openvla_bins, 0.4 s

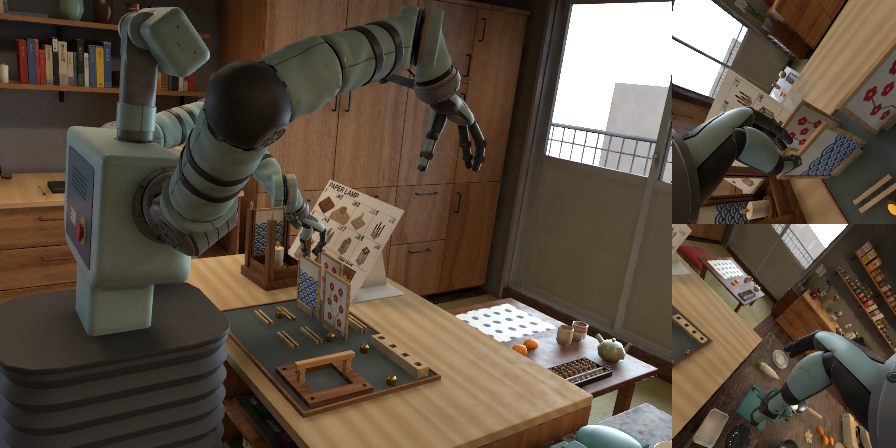R 170 -91 904, -8 96 27, 85 -8 53, 81, tips 13 -10 103, 18 89 104, 3 89 105. L -66 72 1551, -16 90 42, -84 10 -53, 17, tips 13 -24 105, 17 -55 105, 4 -54 105. Base. Camera 664, 8 -96 -27

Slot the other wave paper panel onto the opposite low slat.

128 128 128 128 128 128 255 128 128 128 128 128 128 128 128 128 129 133 129 127 129 130 55 128 128 128 128 128 128 128 128 128 128 128 128
